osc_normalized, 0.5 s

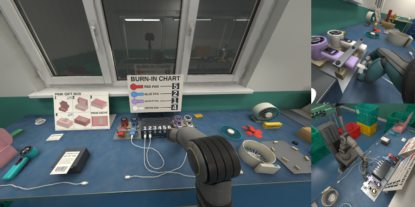R 519 -58 40, 57 0 -82, 1 -100 0, 4, tips 15 26 91, 15 48 92, 6 37 62. Base. Camera 29 155 617, 85 -4 -53, -4 -100 0

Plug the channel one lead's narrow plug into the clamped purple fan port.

[0.000, 0.000, 0.000, 0.000, 0.000, 0.000, 1.00, 0.019, 0.158, -0.086, 0.026, -0.109, -0.099, 0.000, 0.000, -0.020, 0.000, 0.000, 0.000]
